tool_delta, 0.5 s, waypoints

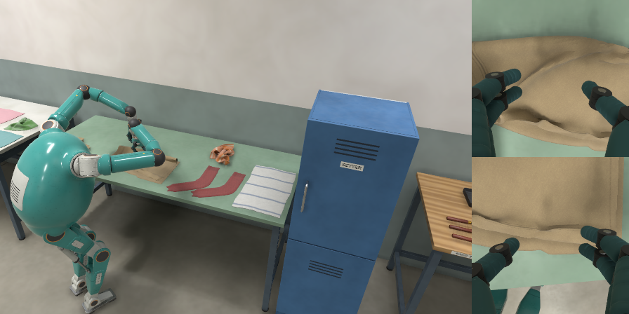R -530 1103 1850, 8 98 17, 93 -1 -37, 71, tips 0 -46 146, 12 43 147, -12 42 147. L -608 1107 2045, 7 98 17, 94 -1 -35, 71, tips 0 46 146, 12 -42 147, -12 -42 147. Base. Camera 2030, 2 51 86, 100 -5 0

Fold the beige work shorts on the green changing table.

R497477518501490495491t500504500i500498500m500499500 L519526523501490495495t500496500i500501500m500501500 B500500500
